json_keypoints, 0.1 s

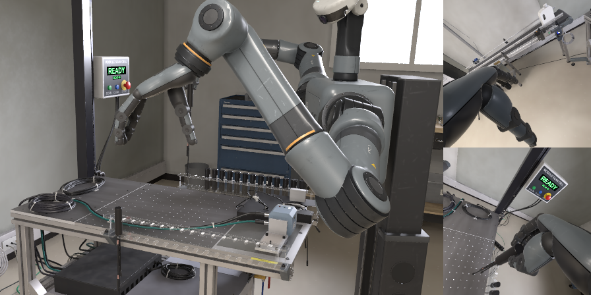R 505 -614 423, 2 2 -100, 78 -63 0, 17, tips 16 29 123, 25 63 125, 6 62 124, -14 43 56. L 462 393 414, 0 0 -100, -100 0 0, 96, tips 17 13 122, 29 -106 123, 6 -107 125, -18 -107 121. Base. Camera 328 1175 570, 3 -98 -21, -100 -3 3
{"right": {"points": [503.0, -616.3, 543.1, 490.6, -602.3, 423.1, 519.7, -625.6, 423.2], "thumb": [15.5, 28.9, 122.8], "index": [25.0, 63.1, 124.7], "middle": [5.6, 62.3, 124.1], "ring": [-13.5, 42.7, 56.2]}, "left": {"points": [461.6, 393.1, 534.1, 403.6, 393.1, 414.1, 519.6, 393.0, 414.1], "thumb": [16.8, 12.7, 122.0], "index": [29.1, -106.0, 123.5], "middle": [5.6, -106.9, 124.6], "ring": [-18.0, -107.0, 121.0]}, "base": [0.0, 0.0, 0.000]}

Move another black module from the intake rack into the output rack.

{"right": {"points": [486.4, -667.1, 543.0, 480.4, -657.5, 423.0, 495.6, -673.9, 423.0], "thumb": [18.5, 51.8, 114.8], "index": [24.0, 49.1, 119.7], "middle": [5.6, 52.1, 119.9], "ring": [-13.4, 42.2, 56.5]}, "left": {"points": [462.2, 393.2, 533.9, 403.9, 393.2, 414.1, 519.8, 393.2, 413.7]}}
